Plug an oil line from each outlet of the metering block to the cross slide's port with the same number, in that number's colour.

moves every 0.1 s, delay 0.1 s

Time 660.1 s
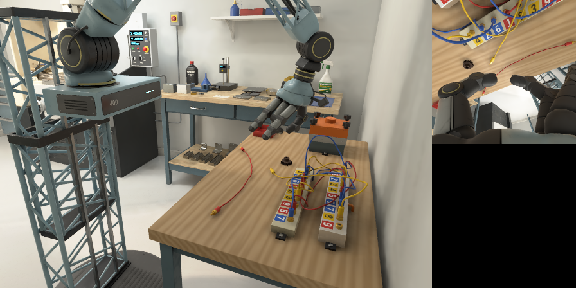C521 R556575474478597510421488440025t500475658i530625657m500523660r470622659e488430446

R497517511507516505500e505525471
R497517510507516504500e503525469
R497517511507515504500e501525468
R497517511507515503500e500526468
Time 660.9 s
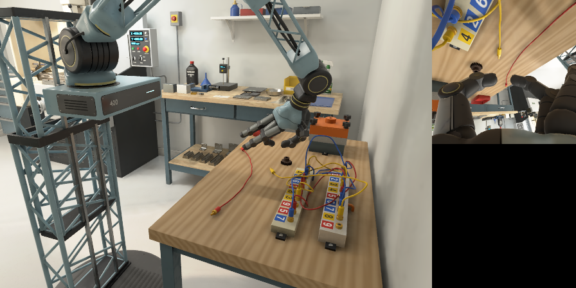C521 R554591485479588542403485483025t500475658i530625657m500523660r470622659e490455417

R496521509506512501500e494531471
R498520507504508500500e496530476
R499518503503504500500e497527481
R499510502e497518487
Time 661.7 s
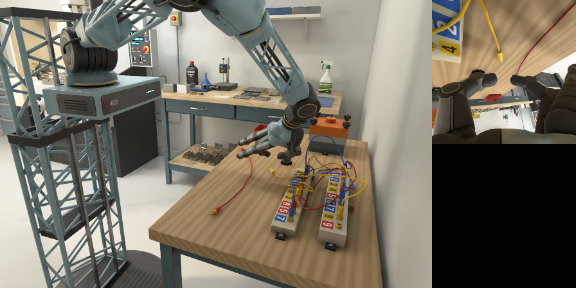C521 R553602489485584552401484498025t500475658i530625657m500523660r470622659e488471405

hold
R500506499e500511495
R500514499499498499500e500520491
R500519498499497499500e501529489
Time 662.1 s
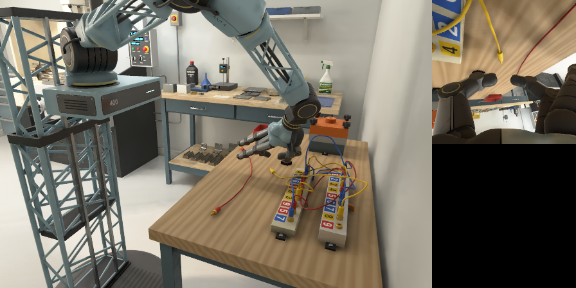C521 R553603489485584552401484498025t500475658i530625657m500523660r470622659e488472404

R500520498500496500500e502529491
R499519500500497500500e503523495
R500518500
R500514500
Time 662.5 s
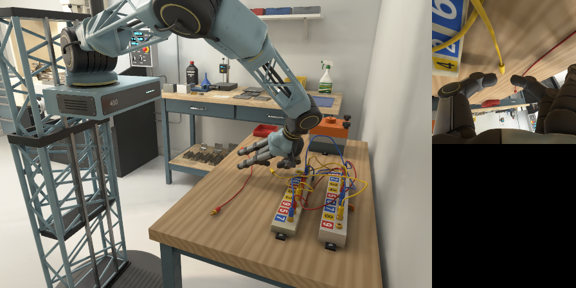C521 R553612488483585550401485492025t500475658i530625657m500523660r470622659e489485400

R500511500
R500508500
R500505500
R499504500
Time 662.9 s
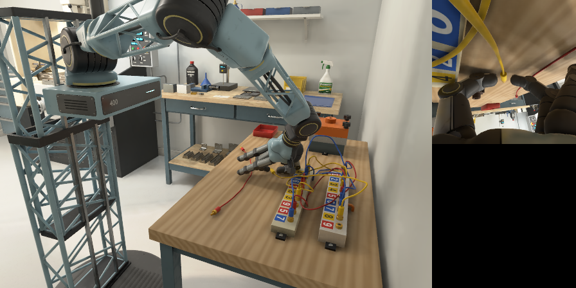C521 R553616489483585550401485493024t500476657i530625657m500523660r470622659e490488400

hold
Rt500499502
Rt500499503
Rt500499502m500498500r500503497
Rt500503502m500495500
hold
Rt500503501m500495500r500503497
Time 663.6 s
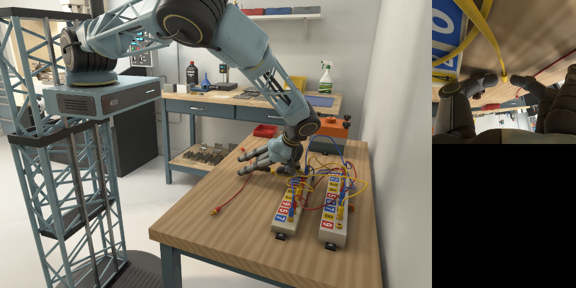C521 R553616489484585550401486493019t500477657i530625657m500520660r470622660e490487400

Rt500503501m500495500
Rm500495500
Rt500502501m500495500
Rt500503501m500495500
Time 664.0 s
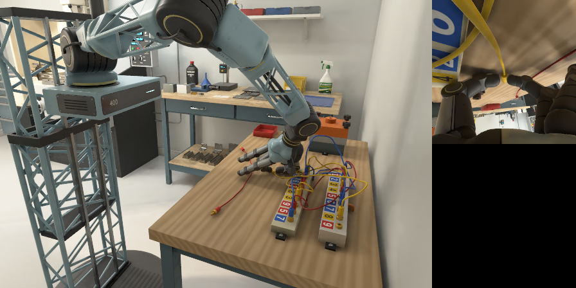C521 R553616488484585550401486493010t500481657i530625657m500514660r470621661e490487400

Rm500501500
R498503500t500503501m500501500
Rt500501500i500499501m500494497r500503497
Ri500497503r500502498
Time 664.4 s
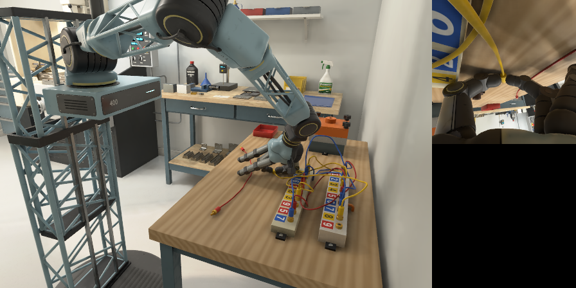C521 R553616488484585550401485493007t500483657i530625657m500514660r470621661e490487400

Ri500495504r500501499
Rt500501500i500495504m500493497r500501499
Rm500493497r500501499
Rt500502499i500495503m500492496r500501499
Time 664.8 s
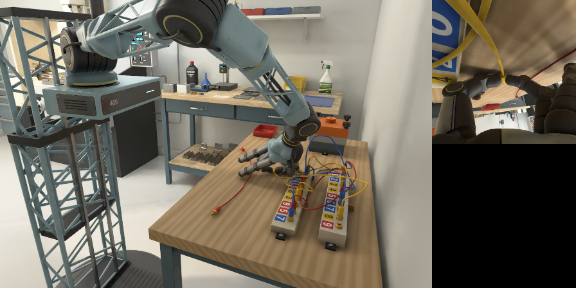C521 R553616488484585550401485493006t500483656i530618662m500512660r470617663e490487400

hold
Rt500504499i500496503m500490495r500501499
R499499500i500497502
R499496500
R499492501t500506497i500497502m500489494r500502498
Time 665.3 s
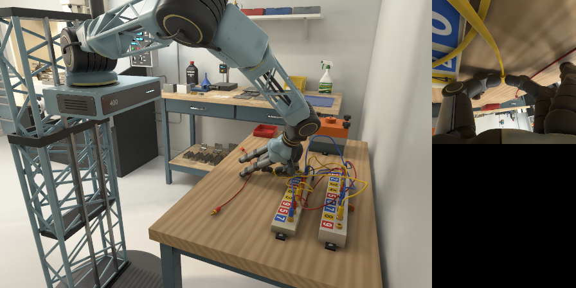C521 R553616488483585550401485493006t500482657i530613665m500511660r470615665e489487400

R500488501t500508496i500497503m500489494r500501499
R500485500i500495503m500488494r500499500
R500484499t500509495i500492505m500487493r500498501
R500483500i500492505r500498501e493494495
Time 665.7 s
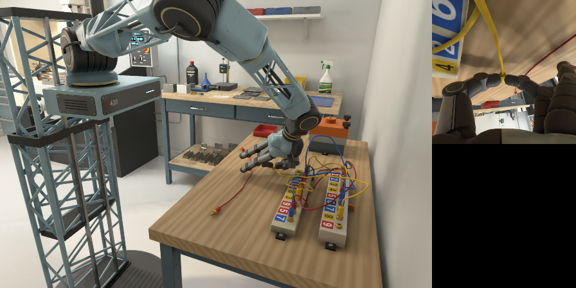C521 R553611489483585550401485493006t500482658i530609668m500511660r470610669e488484400

R500484500i500492504e492501492
R500490499i500492504r500502499e494503493
Ri500492504
R500500501
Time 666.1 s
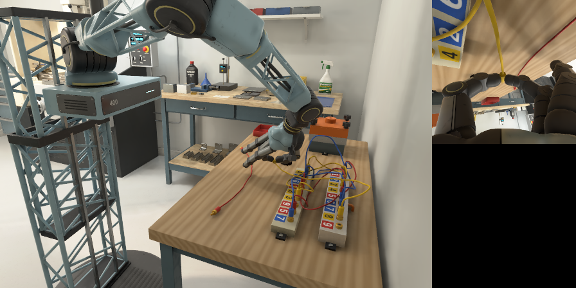C521 R553605488483585550401485493005t500482658i530599674m500511660r470605672e486483398

hold
hold
R500492499
R500483499
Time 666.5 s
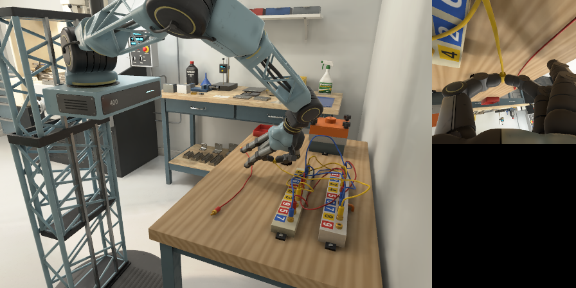C521 R553605489483585550401485493005t500482658i530596676m500511660r470608671e486483398

R500476497499500500500
R501474496497500499500
R502474494492499499500
R502474492488499498500
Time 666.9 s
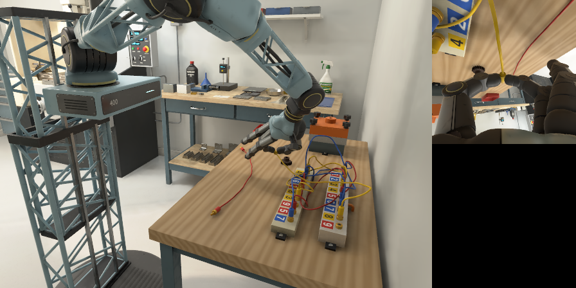C521 R553593486484588545401485493005t500482658i530595676m500511660r470608670e483472400

R502476490485499498500t500510494i500499500m500486492
R502478488482498498500t500509495m500487493
R504482485481499497500t500511494m500484491
R504486485481499497500t500512493m500481489
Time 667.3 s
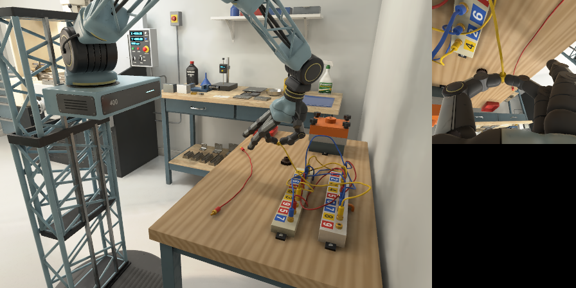C521 R554585482486596525401487494005t500482658i530594676m500511660r470608670e484456409

R503489484481499498500t500514491m500479486
R504491484481499498500t500516490m500476484
R504494484481499498500t500517489m500474482
R504496484480499498500t500518488m500473480
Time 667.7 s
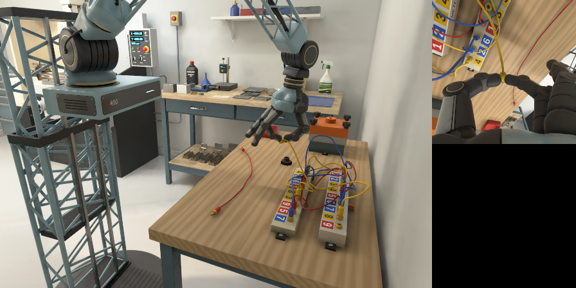C521 R556581474490600499401490496005t500483658i530594676m500511661r470608670e486441425

R504497483480500497500t500519488m500471480
R504498484480500497500
R503498483480500498500
R504500483480500498500
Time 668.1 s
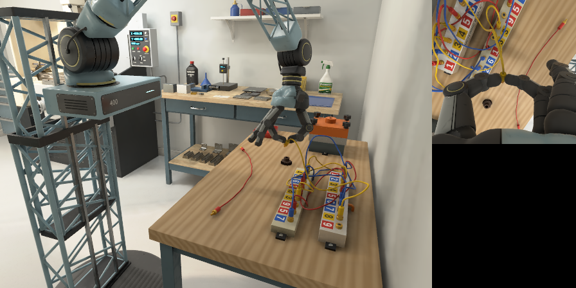C521 R557579466494595471400493499005t500483658i530594676m500511662r470608670e489434440

R505501483481500498500
R504501483481500499500
R504502482480500499500
R504503482480500498500
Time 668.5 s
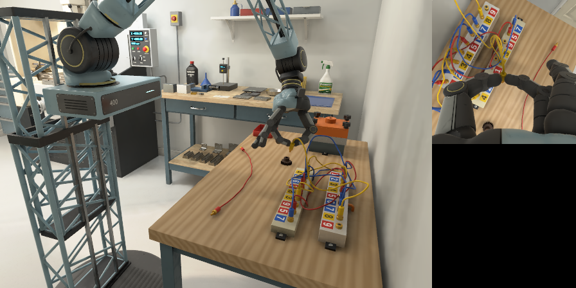C521 R560579457496582443400496501005t500483658i530594676m500511662r470608670e497436457

R504504481480501498500
R504506479480501499500
R505510478481501499500m500471477
R505514479481501499500
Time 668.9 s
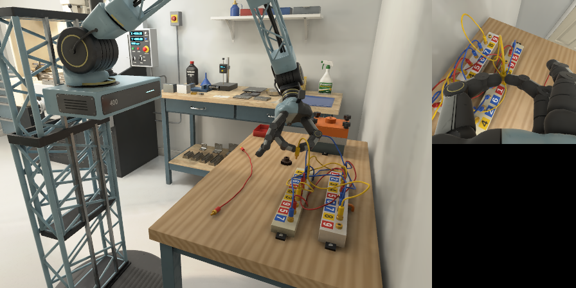C521 R562581448497563423400499503005t500483658i530594676m500511662r470608670e505444467

R504518482484501499500
R502522487487500500500
R501525492492500500500t500517488i500499501m500472479
R500526495t500518488i500500501
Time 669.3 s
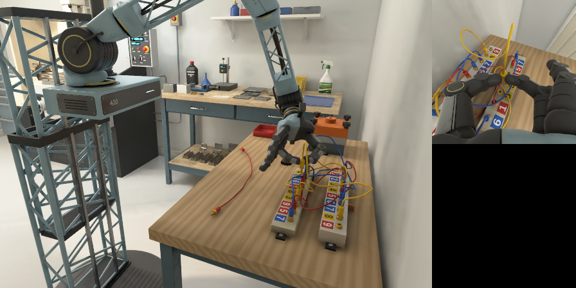C521 R563588442496549413400500504005t500483658i530594676m500511662r470608670e512454472

R500522497t500515490i500498501m500476483r500499501
R499516498t500512493i500495502m500481488r500497502
R500509500t500509494i500496501m500485490r500498501
Ri500499500r500499500
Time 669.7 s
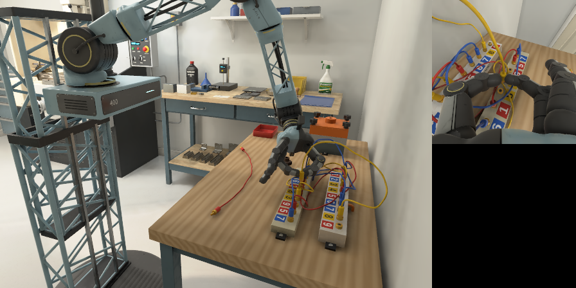C521 R563596441496548412400500504005t500483658i530591678m500511662r470606671e516462474

Ri500502499r500501499
hold
hold
Ri500502499r500506496
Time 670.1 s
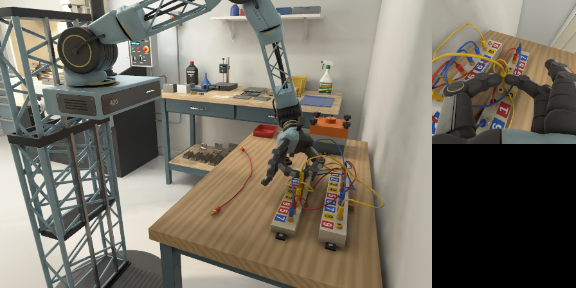C521 R563596441496548412400500504005t500483658i530592677m500511662r470602674e516463474

hold
hold
hold
hold
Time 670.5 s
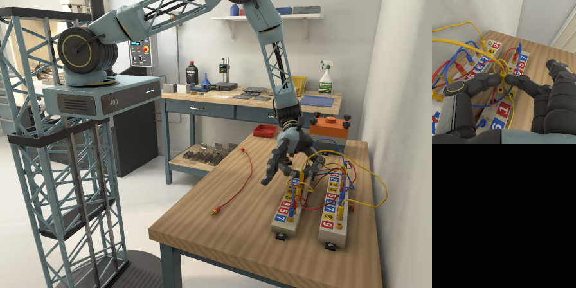C521 R563596441496548412400500504005t500483658i530594676m500511662r470602674e516463474

hold
hold
hold
hold
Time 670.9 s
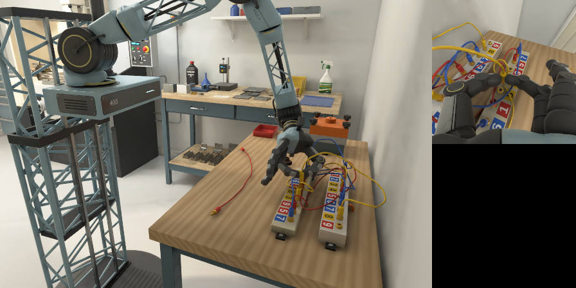C521 R563596441496548412400500504005t500483658i530594676m500511662r470602674e516463474

hold
hold
R501503502499500500500
R502505505
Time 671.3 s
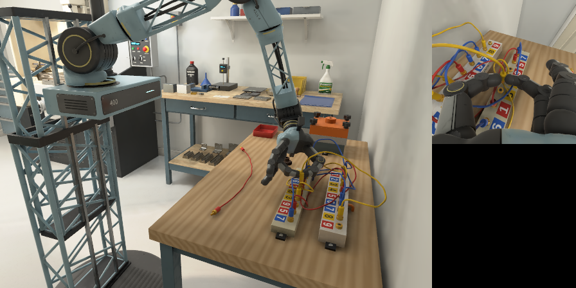C521 R563597441496548412400500504005t500483658i530594676m500511662r470602674e516463474

R502508506499500501500
R502508506499500502500
R501508504499500501500t500510495i500501500m500483490
R501506502499500500500
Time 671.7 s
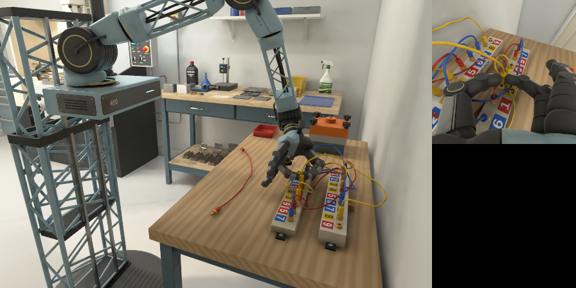C521 R564600443495546411400498504005t500483658i530594676m500511662r470602674e518467476

hold
R500502500t500512493m500481487
Rt500514492m500478485
Rt500516491m500475483
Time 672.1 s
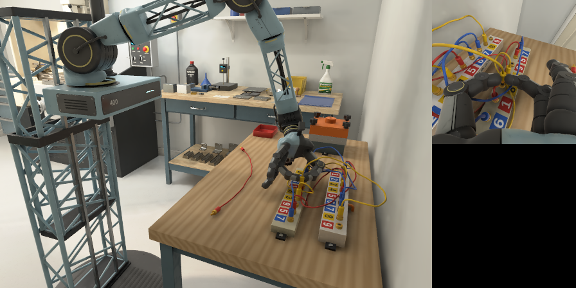C521 R564601443495546411400499504005t500483659i530595676m500511662r470602674e519469476

Rt500517489m500473480
Rt500519488m500470478
Rt500520487m500469477
hold
R500502502m500469476
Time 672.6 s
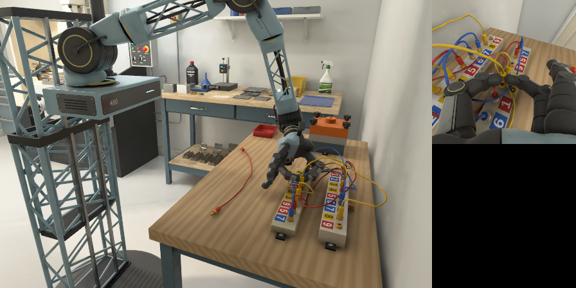C521 R564601443496546411400499504004t500483659i530595676m500511662r470602674e519469476

R500504502t500517489i500498501m500473481r500505497
R500505501
R500505499t500519488i500499500m500471479
R500505499t500520486m500469476r500503498
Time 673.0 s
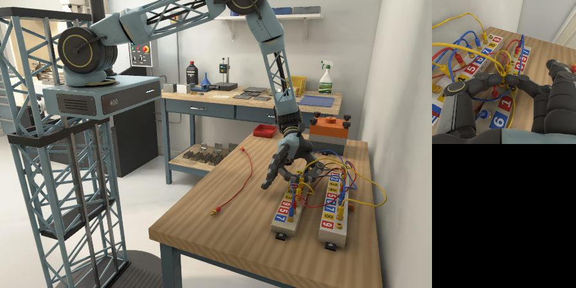C521 R564603444495546411400499505004t500483659i530594677m500511662r470605672e519470477

R500505500
Ri500501500
Rm500468476
hold
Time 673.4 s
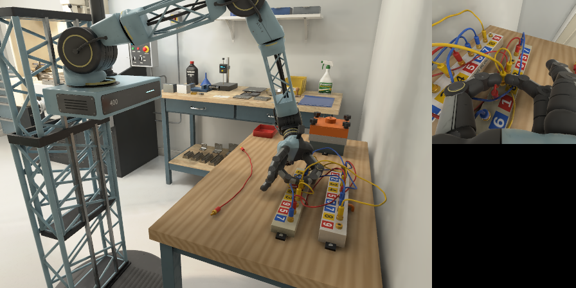C521 R564604444496546411400499505004t500484659i530594676m500511662r470605672e519471477

hold
R500505500
R500509500
hold
hold
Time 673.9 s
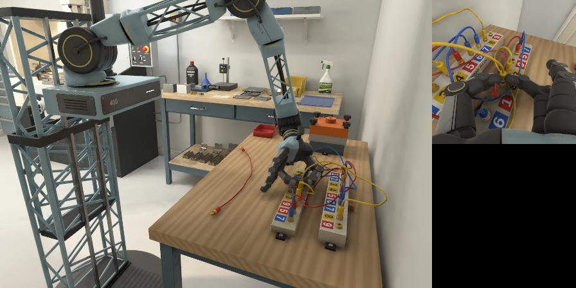C521 R564605444496546411400499505004t500483659i530594677m500511662r470605672e520472477

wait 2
R500501499i500501500m500469476r500503498
R500500499t500514490i500508496m500477483r500505496
R500499499t500503496i500518490m500495493r500510493
R499498498t500495499i500528482m500508497r500517487
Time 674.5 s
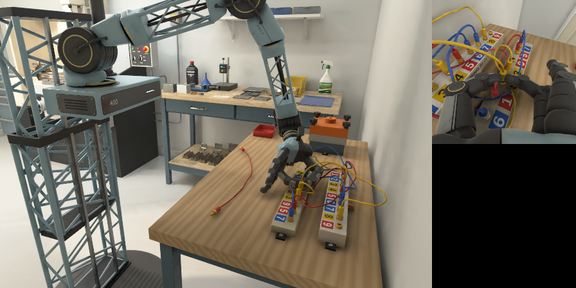C521 R564605444496546411400499504004t500483659i530598675m500511662r470606672e520472477

R499491497t500494500m500510498r500517487
R499484495t500493500m500511500r500511491
R499484494t500495499i500505496m500505501r500508493
R499489494t500498499r500504496
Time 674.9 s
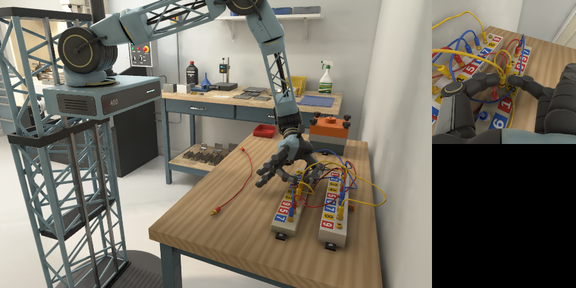C521 R564602443496546411400499504017t500479659i530622660m500519660r470621661e519469476

Rt500500499
R501498499500500500500t500501500
hold
hold
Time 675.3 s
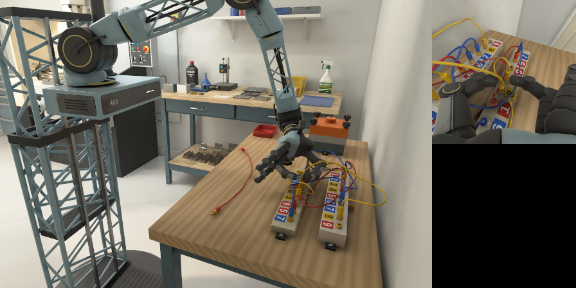C521 R564599441496546411400499504020t500477657i530625657m500521660r470625657e518466475

Rt500502500m500498500
Rt500505500m500495500
hold
Rt500504500m500495500
Rt500503500m500495500
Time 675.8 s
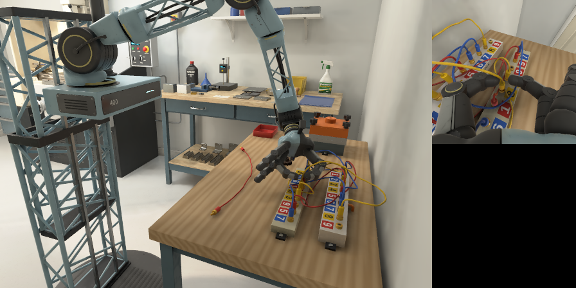C521 R564599441496546411400499504013t500480658i530625657m500517660r470625657e518466475

Rt500503500m500495500
Rt500503500m500495500
Rt500504500m500495500
Rt500504500m500495500
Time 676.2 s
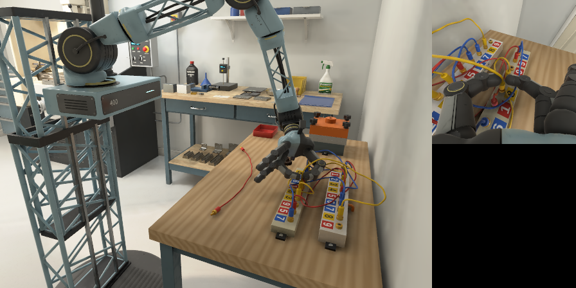C521 R564599441496546411400499504004t500484658i530625657m500511660r470625657e518466475

Rt500504500m500495500
Rt500505500m500494500
Rt500503498i500499501m500494497r500499501
Rt500511493i500495504m500483489r500495505
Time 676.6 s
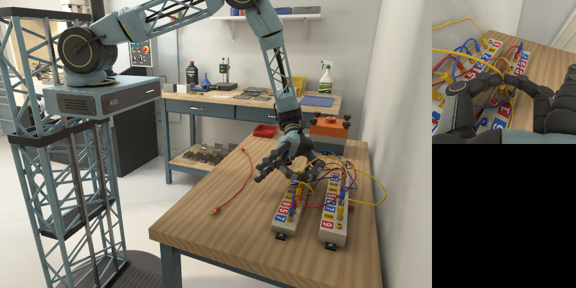C521 R564599441496546411400499504000t500485660i530625657m500509662r470625657e518466475

Rt500518488i500493506m500473480r500493506
R499501500t500519487i500493506m500471478r500493506
R500504500i500492506m500473480r500492506
R500507500i500492506r500492506
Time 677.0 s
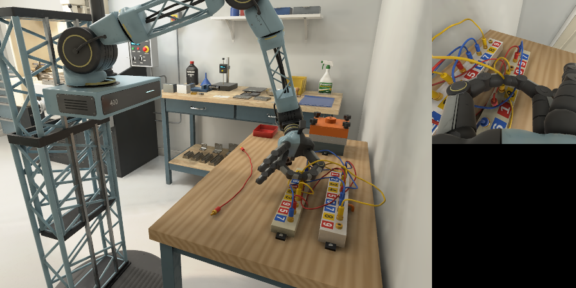C521 R564599441496546411400499504000t500488657i530619662m500506659r470619662e518467475

R500510500i500492506r500492506
R500512500i500492505r500492505
R500514500i500492505m500474482r500492505
R499516500501500501500t500516490i500493504r500493504
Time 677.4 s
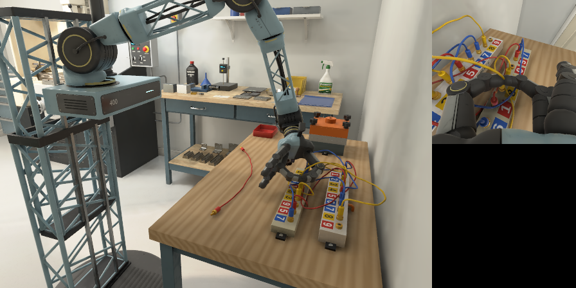C521 R564601441496545411400499505000t500489656i530608670m500506658r470608670e519469475

R498520500i500493504r500492504
R498523500t500516491i500494503
R498523501i500495503r500494503
Ri500496502m500475485r500494503
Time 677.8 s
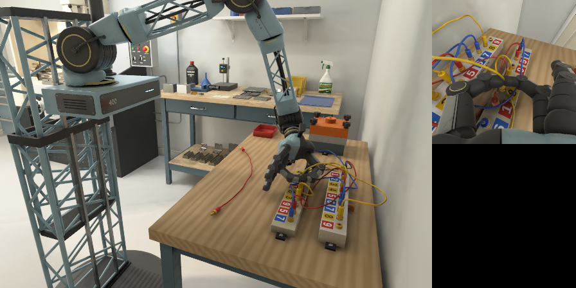C521 R565602441496546411400500505000t500489654i530600674m500506656r470600674e519469475

Rt500515493i500497501
hold
Ri500498500
Ri500498501
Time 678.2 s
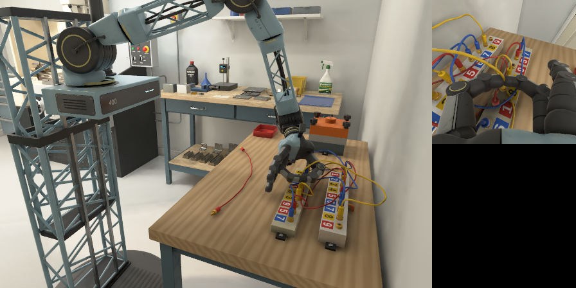C521 R565602441496546411400500505000t500489654i530596676m500506656r470595676e519469475

R497516501t500513495i500501499m500478488r500502499
R497505501t500503499i500513493m500492496r500514492
R498498502t500492503i500517491m500510502r500522487
R499495504t500487504i500522486m500516503
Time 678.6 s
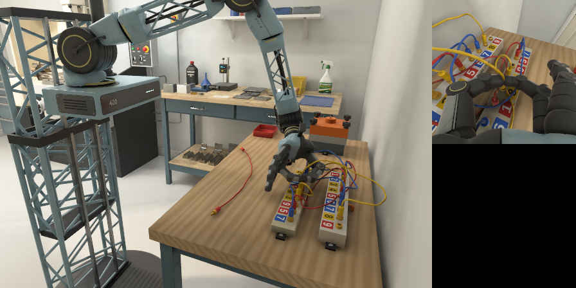C521 R564601441496547412400499505000t500488655i530602673m500506658r470602673e518468475

R500492507t500486503i500518487m500518502r500516489
R500490510i500513490r500511491
R500489510t500496500m500504500
R500490509t500500499m500499500
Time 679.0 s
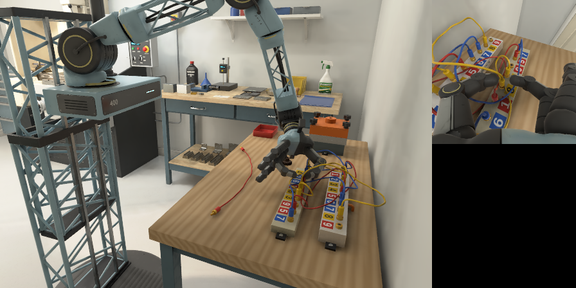C521 R564598444495546412400498504024t500476658i530622659m500523660r470622660e517466476

R500492507t500501500r500504496
R500494505
R500496503
R500498502r500503497
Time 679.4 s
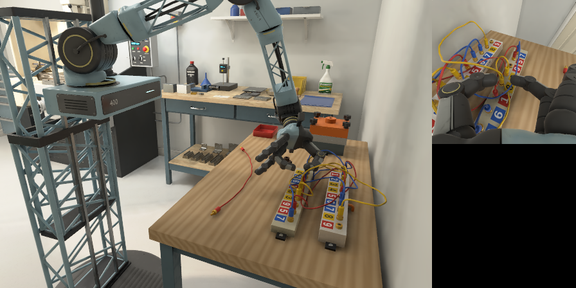C521 R564594448495546411400498504023t500476658i530625657m500522660r470621660e516463478

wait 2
Rr500503497
hold
Rr500503497
R500503498t500503500m500497500r500505495
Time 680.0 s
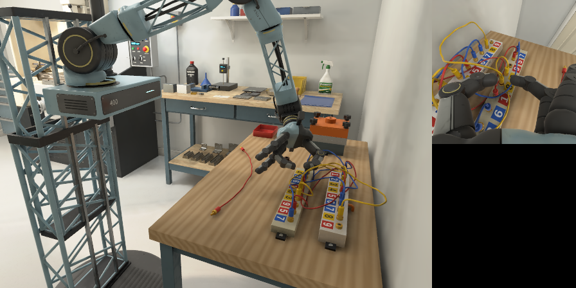C521 R564594448495546411400498504023t500476658i530625657m500522660r470619662e516463478

R500507495500501500500t500502499m500497499r500505495
R501512493500502500500t500507497i500497502m500489495r500503497
R501516492500502500500t500502500i500500499m500498501r500506495
R500518492500502499500t500503499i500499500m500496499r500505496
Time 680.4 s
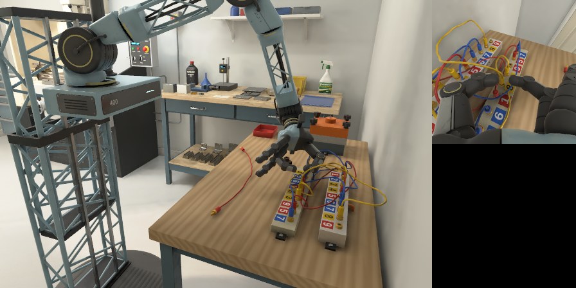C521 R565596446494546411400498506017t500478657i530624658m500518658r470619662e517465477

R500517493501502499500t500507497i500495504m500490496r500502498
R499515496501502500500t500498501i500502499m500501501r500503497
R499513497t500498502m500504502
R500509499t500496504m500508504
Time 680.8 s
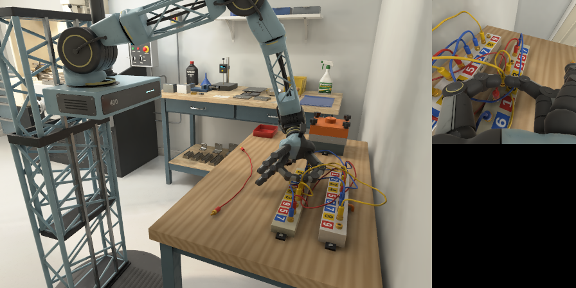C521 R565604443491547412400499510006t500483655i530623659m500512657r470622659e520472476

R500505499t500498503
hold
Rt500499501
hold
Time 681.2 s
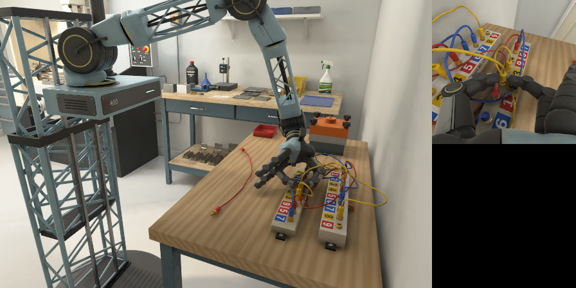C521 R565606443491547412400499509016t500479659i530625657m500518660r470624657e520473476

hold
Rt500506499m500497500
Rm500495500
Rt500506499
Rt500505499m500495500
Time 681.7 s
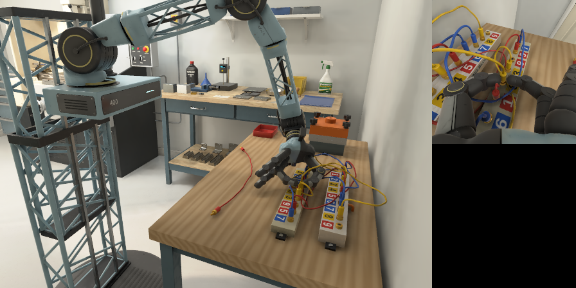C521 R565606443491547412400499509009t500483659i530625657m500515660r470624657e520473476

Rt500499499m500495500
Rm500499500
Rt500507496i500498502m500490494r500497502
Rt500514492i500494505m500481487r500493506
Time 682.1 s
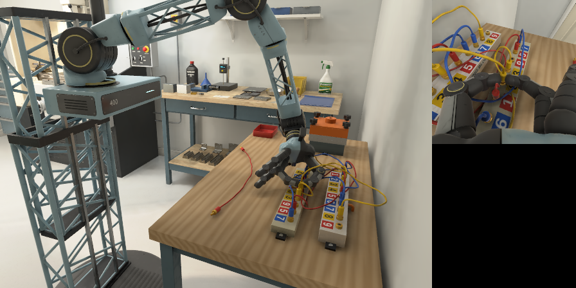C521 R565606443491547412400499509006t500483658i530625657m500511660r470624658e520473476

Ri500492507m500481488r500492506
Rt500514492i500492507m500480487r500492506
Ri500492506m500479487r500492506
Rr500492505
